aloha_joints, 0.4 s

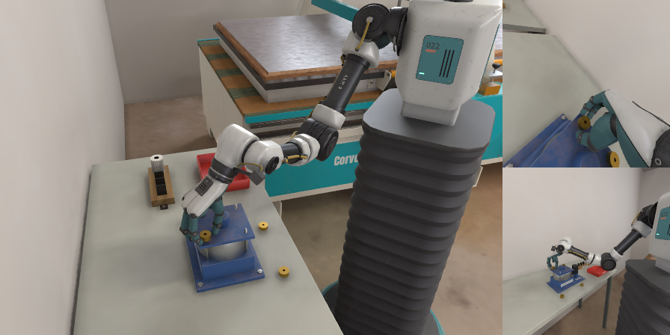R joints 28 11 84 -3 -78 21, 578 -348 141, 0 1 -100, 91 -40 0, 29, tips 15 25 124, 24 68 126, 6 68 125, -10 40 61, -21 40 55. Torso joints 457. Base. Camera 1114 103 754, -72 -44 -53, -52 86 -1
[0.495, 0.196, 1.462, -0.045, -1.357, 0.374, 0.30, 0.015, 0.025, 0.124, 0.024, 0.068, 0.126, 0.006, 0.068, 0.125, -0.010, 0.040, 0.061, -0.021, 0.040, 0.055, 0.457, 0.000, 0.000, 0.000]

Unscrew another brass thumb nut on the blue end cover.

[0.682, 0.033, 1.090, -0.593, -1.571, 1.239, 0.30, 0.015, 0.024, 0.124, 0.024, 0.068, 0.126, 0.007, 0.068, 0.125, -0.009, 0.040, 0.065, -0.022, 0.040, 0.059, 0.457, 0.000, 0.000, 0.000]
